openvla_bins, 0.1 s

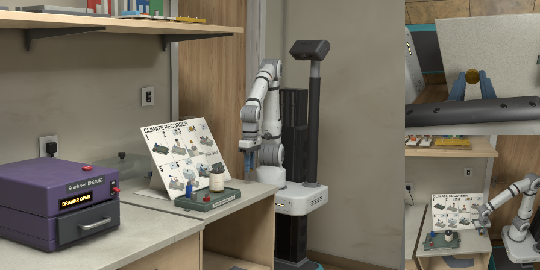R 194 137 2239, 0 99 17, -55 14 -83, 23. Camera 555, 0 -99 -15

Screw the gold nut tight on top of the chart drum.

118 122 113 128 105 124 1
